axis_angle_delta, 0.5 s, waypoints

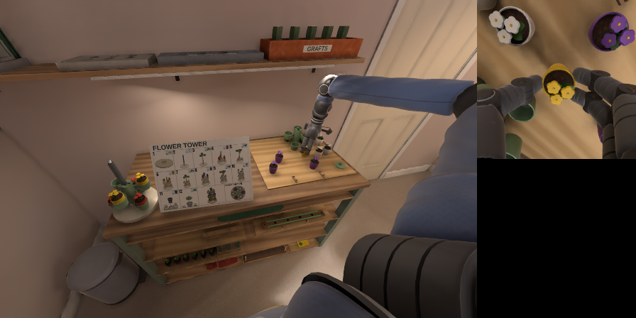R 674 -735 81, 6 -2 -100, -54 84 -5, 36, tips 0 -29 177, 15 30 178, -15 29 178. Base. Head -25 39. Camera 134 -45 648, 70 -32 -64, -42 -91 0

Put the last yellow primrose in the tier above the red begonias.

position: -5.6 17.2 4.9; rotation: 0.36 -0.34 0.87 3.9; gripper: 2.2; thumb: 0.0 0.8 -0.2; index: 0.0 -0.8 -0.2; middle: 0.0 -0.7 -0.2
base: 0.0 0.0 0.0
head: 0.1 0.0
